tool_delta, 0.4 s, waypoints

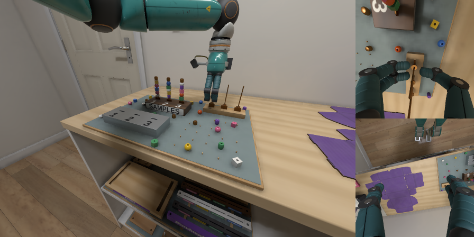R 292 -195 35, 0 100 0, -83 0 56, 126, tips 0 -75 146, 12 74 147, -12 74 147. L 119 145 392, -1 100 -6, 39 6 92, 17, tips 0 17 129, 12 -16 130, -12 -16 130. Base. Head 34 29. Camera 193, 0 48 88, 100 0 0

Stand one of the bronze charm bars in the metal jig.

R500500500i500500500m500500500 L500500526500500500501t500500500i500500500m500500500
